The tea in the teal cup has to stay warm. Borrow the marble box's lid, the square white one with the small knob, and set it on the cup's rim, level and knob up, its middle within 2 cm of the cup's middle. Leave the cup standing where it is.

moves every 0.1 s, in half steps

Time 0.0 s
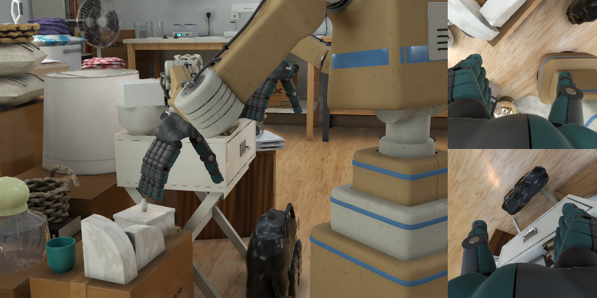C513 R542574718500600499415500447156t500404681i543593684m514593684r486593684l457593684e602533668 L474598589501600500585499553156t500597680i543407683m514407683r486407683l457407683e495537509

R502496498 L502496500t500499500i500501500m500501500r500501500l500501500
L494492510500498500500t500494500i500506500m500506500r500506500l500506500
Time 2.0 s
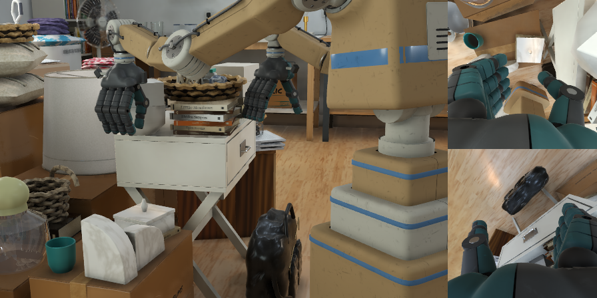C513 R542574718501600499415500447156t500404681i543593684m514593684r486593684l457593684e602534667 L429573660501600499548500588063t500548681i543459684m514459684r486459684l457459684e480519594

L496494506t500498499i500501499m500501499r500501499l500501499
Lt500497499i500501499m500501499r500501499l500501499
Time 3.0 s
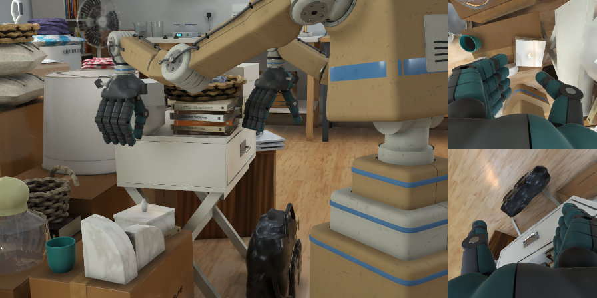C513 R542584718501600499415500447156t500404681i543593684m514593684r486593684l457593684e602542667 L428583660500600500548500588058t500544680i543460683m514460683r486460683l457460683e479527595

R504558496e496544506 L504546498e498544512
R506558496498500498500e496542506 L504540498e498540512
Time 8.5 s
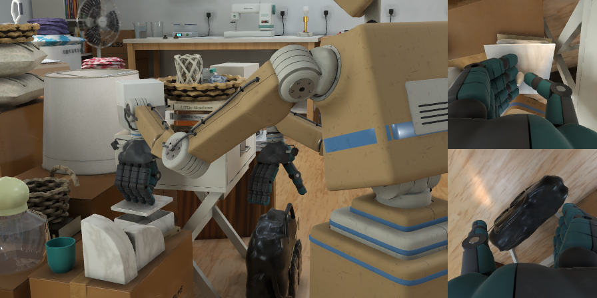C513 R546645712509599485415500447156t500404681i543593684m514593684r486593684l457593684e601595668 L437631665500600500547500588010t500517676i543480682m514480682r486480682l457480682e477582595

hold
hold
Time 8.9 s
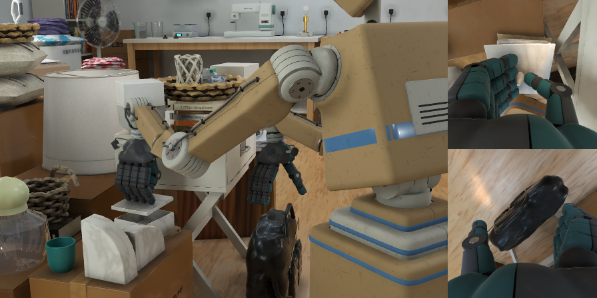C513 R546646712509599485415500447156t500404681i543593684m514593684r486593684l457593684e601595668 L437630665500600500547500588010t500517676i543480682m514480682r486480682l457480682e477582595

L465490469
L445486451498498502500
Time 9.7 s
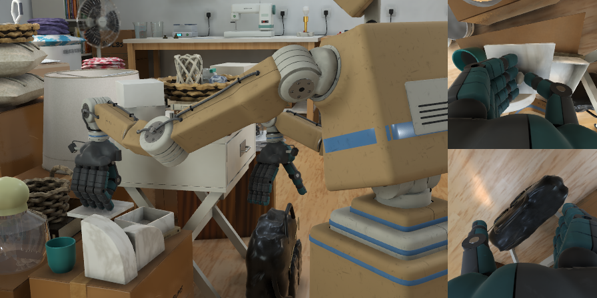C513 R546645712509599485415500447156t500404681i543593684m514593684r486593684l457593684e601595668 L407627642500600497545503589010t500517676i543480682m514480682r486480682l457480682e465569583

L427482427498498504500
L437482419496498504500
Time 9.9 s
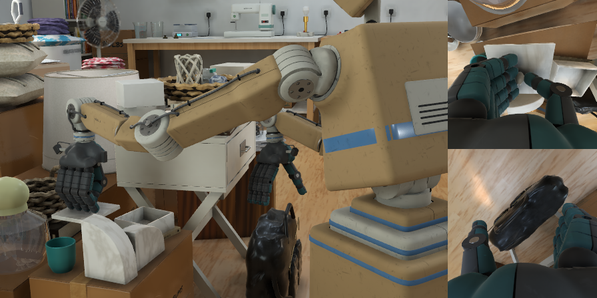C513 R546646712509599485415500447156t500404681i543593684m514593684r486593684l457593684e601595668 L399626634499600496544504590010t500517676i543480682m514480682r486480682l457480682e462565581

L452486409496498504500
L468496401
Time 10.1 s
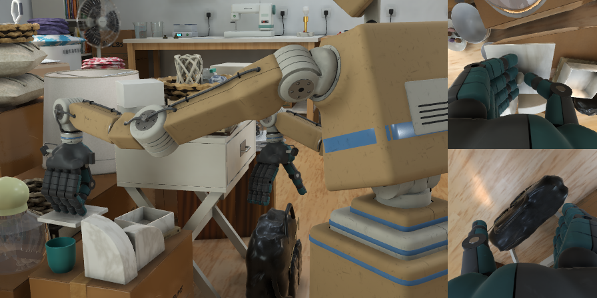C513 R546646712509599485415500447156t500404681i543593684m514593684r486593684l457593684e601595668 L393626624499600495543505590010t500517676i543480682m514480682r486480682l457480682e460562577

L482506404498498502500
L491524428
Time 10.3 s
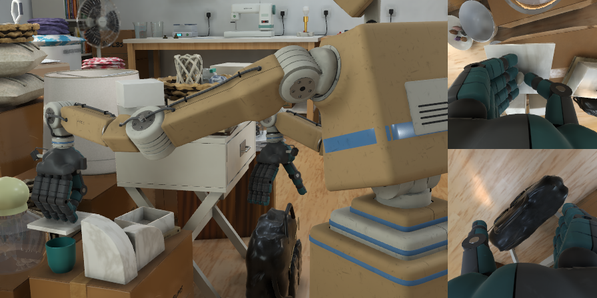C513 R546645712509599485415500447156t500404681i543593684m514593684r486593684l457593684e601595668 L390627613498600495543506590010t500517676i543480682m514480682r486480682l457480682e460562569

L495538456
L500536480
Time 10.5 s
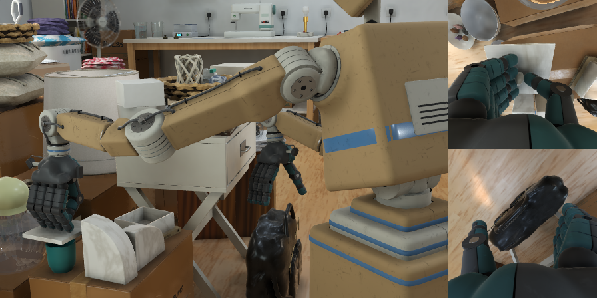C513 R546646712509599485415500447156t500404681i543593684m514593684r486593684l457593684e601595668 L389632608498600495543506590010t500517676i543480682m514480682r486480682l457480682e460563566

L504522492
L504512498
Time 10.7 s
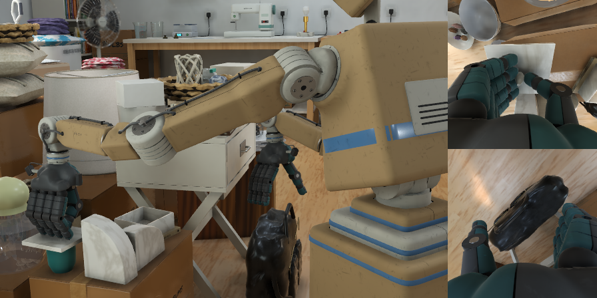C513 R546646712509598485415500447156t500404681i543593684m514593684r486593684l457593684e601595668 L389636607498600494543506590010t500517676i543480682m514480682r486480682l457480682e461564566

L504508500
L504500500500500502500
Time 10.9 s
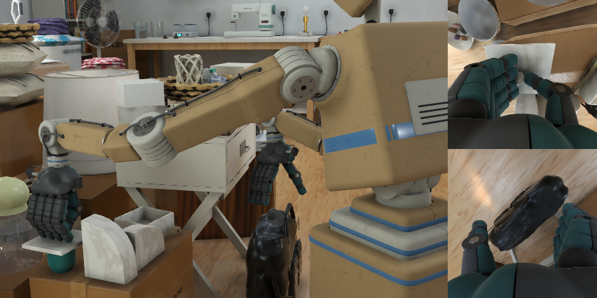C513 R546645712509599485415500447156t500404681i543593684m514593684r486593684l457593684e601595668 L389637607498600494543506590010t500516676i543480682m514480682r486480682l457480682e461565567

hold
hold
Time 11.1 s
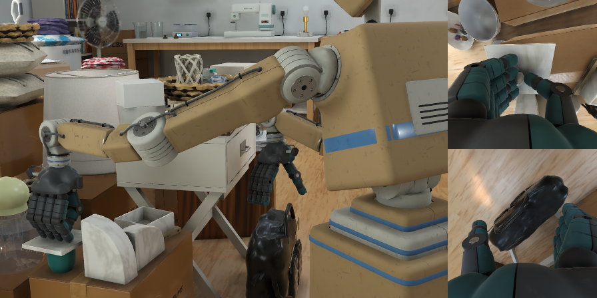C513 R546645712509599485415500447156t500404681i543593684m514593684r486593684l457593684e601595668 L389637607498600494543506590010t500516676i543480682m514480682r486480682l457480682e461565566

hold
L504498498t500486495i500507498m500508498r500507498l500507498
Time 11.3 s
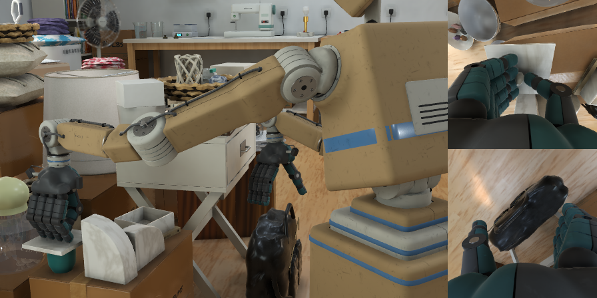C513 R546646712509598485415500447156t500404681i543593684m514593684r486593684l457593684e601595668 L389637607498600494543506590010t500516676i543480682m514480682r486480682l457480682e461565566

L504496498t500495498i500502499m500503499r500502499l500502499
Lt500501500i500499500m500499500r500499500l500499500
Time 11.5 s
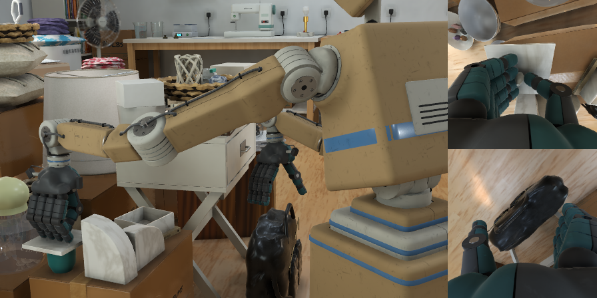C513 R546646712509599485415500447156t500404681i543593684m514593684r486593684l457593684e601595668 L389637607498600494543506590011t500517676i543480683m514480683r486480683l457480683e461565566

Lt500501500i500499500m500499500r500499500l500499500
L504492498t500502500i500498500m500498500r500498500l500498500
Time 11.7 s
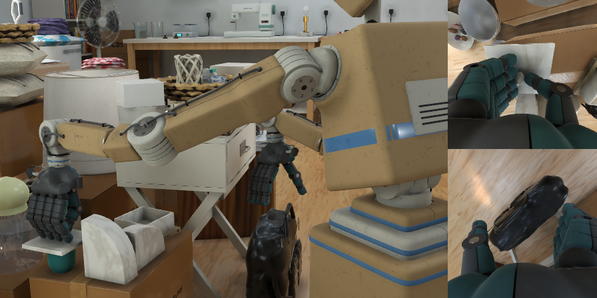C513 R546646712509598485415500447156t500404681i543593684m514593684r486593684l457593684e601595668 L389637607498600494543506590013t500518676i543478683m514478683r486478683l457478683e461565566

L504490498t500503500i500498500m500498500r500498500l500498500
L502488498t500508501i500495500m500494500r500495500l500495500
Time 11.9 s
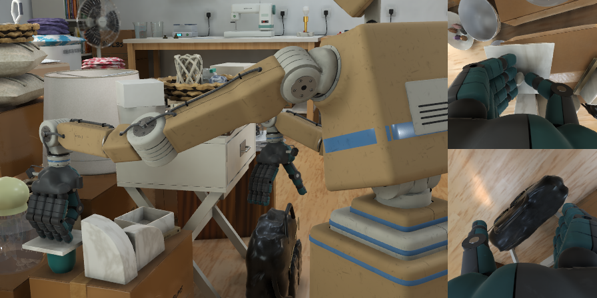C513 R546646712509598485415500447156t500404681i543593684m514593684r486593684l457593684e601595668 L389637607498600494543506590016t500519677i543477683m514477683r486477683l457477683e461565566

L502486498t500518502i500489500m500486500r500489500l500489500
L504486500t500519503i500489500m500485500
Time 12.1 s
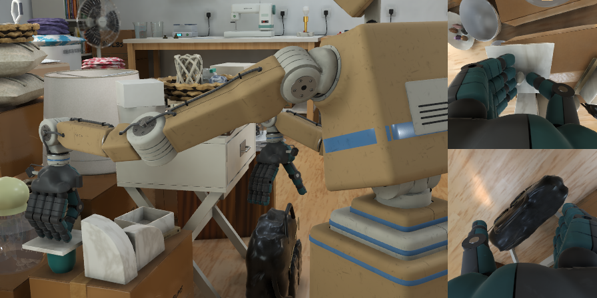C513 R546645712509599485415500447156t500404681i543593684m514593684r486593684l457593684e601595668 L389636607498600494543506590025t500524677i543473683m514473683r486473683l457473683e461565566

L504486500t500514503m500491501r500492501l500492501
L504478498m500496500
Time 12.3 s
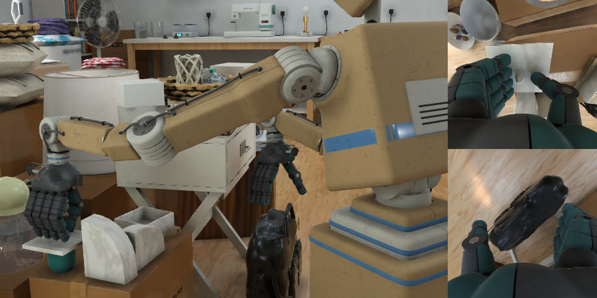C513 R546646712509599485415500447156t500404681i543593684m514593684r486593684l457593684e601595668 L389635608498600494543506590042t500534679i543466683m514466683r486466683l457466683e461564566

L504466498t500504501i500499500
L504452498m500499500
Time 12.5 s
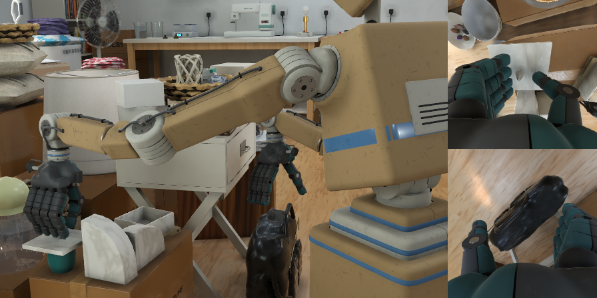C513 R546646712509598485415500447156t500404681i543593684m514593684r486593684l457593684e601595668 L389632607498600494543506590045t500537680i543465683m514465683r486465683l457465683e460563565

L504440498
L504434498
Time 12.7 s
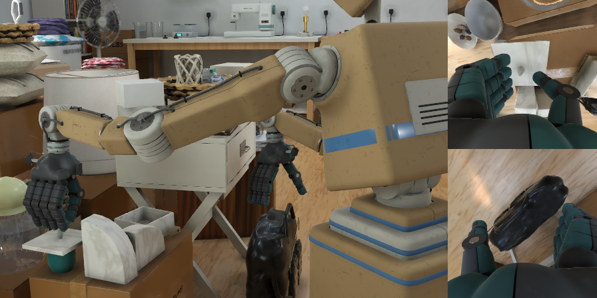C513 R546646712509598485415500447156t500404681i543593684m514593684r486593684l457593684e601595668 L389626608497600494543506590046t500537680i543465683m514465683r486465683l457465683e459561563

L504436498
L504450498
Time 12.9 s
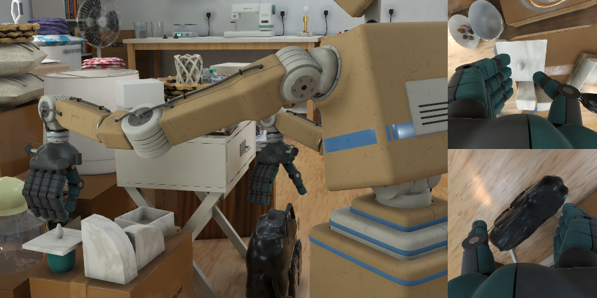C513 R546646712509598485415500447156t500404681i543593684m514593684r486593684l457593684e601595668 L389620607497600494543506590046t500537680i543465683m514465683r486465683l457465683e458559562

L502464498
L502480498
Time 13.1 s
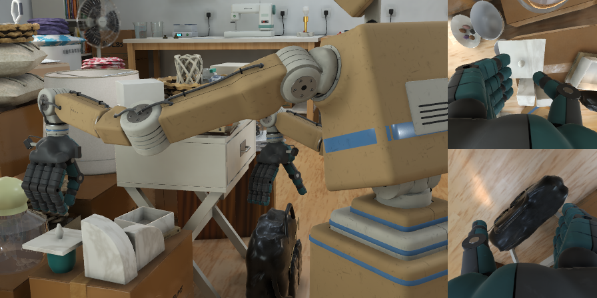C513 R546646712509598485415500447156t500404681i543593684m514593684r486593684l457593684e601595668 L389616607497600494542506590046t500537680i543465683m514465683r486465683l457465683e458557562

hold
hold
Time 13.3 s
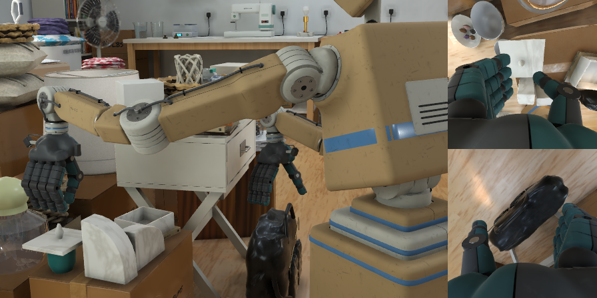C513 R546646712509599485415500447156t500404681i543593684m514593684r486593684l457593684e601595668 L389615608498600494543506590046t500537680i543465683m514465683r486465683l457465683e458557562

L504496498
hold
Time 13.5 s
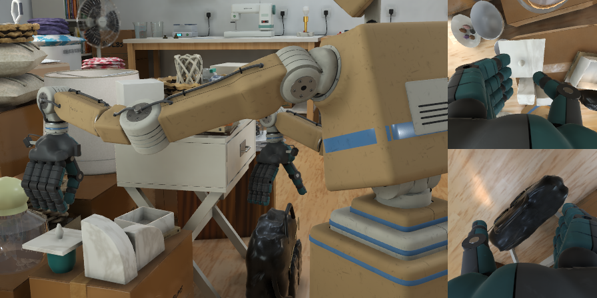C513 R546646712509599485415500447156t500404681i543593684m514593684r486593684l457593684e601595668 L389616608498600494543506590046t500537680i543465683m514465683r486465683l457465683e458557562

hold
hold
